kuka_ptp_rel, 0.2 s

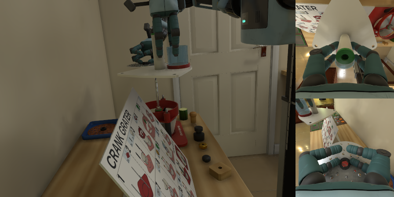R joints 119 45 -141 114 55 14 129, 505 -33 323, 35 85 -40, 92 -38 0, 7, tips 18 -12 106, 19 11 106, -19 19 109, -19 -19 109. L joints 97 60 -81 111 -81 102 -37, 435 239 370, 0 0 -100, -1 -100 0, 20, tips 18 18 131, 19 -18 131, -19 -29 130, -19 30 131. Torso joints 808. Base. Camera 480 814 414, 2 -96 -27, -99 0 -10

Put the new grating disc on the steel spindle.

R: PTP_REL {A1 -1.52, A2 -1.11, A3 -1.54, A4 -2.50, A5 -10.93, A6 7.03, A7 5.96}
R: GRIP(6.3)
L: PTP_REL {A1 0.04, A2 -0.08, A3 0.02, A4 -0.19, A5 0.03, A6 0.07, A7 -0.10}
L: GRIP(4.8)
